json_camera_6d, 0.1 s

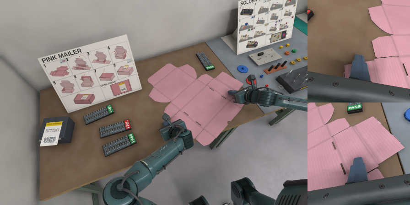R 415 -54 901, -29 -18 94, 90 -39 20, 0. L 57 106 822, -28 -15 95, 89 -40 20, 0. Base. Camera 1572, -5 -53 -85
{"right": {"position": [0.415, -0.054, 0.901], "rotation": [-0.329, -0.905, -0.269, 0.899, -0.387, 0.202], "gripper": 0.000}, "left": {"position": [0.057, 0.106, 0.822], "rotation": [-0.351, -0.904, -0.246, 0.893, -0.402, 0.201], "gripper": 0.000}, "base": [0.000, 0.000, 0.000]}

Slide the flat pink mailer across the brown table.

{"right": {"position": [0.429, -0.022, 0.885], "rotation": [-0.282, -0.927, -0.248, 0.931, -0.327, 0.164], "gripper": 0.000}, "left": {"position": [0.055, 0.117, 0.819], "rotation": [-0.302, -0.925, -0.231, 0.923, -0.345, 0.172], "gripper": 0.000}, "base": [0.000, 0.000, 0.000]}
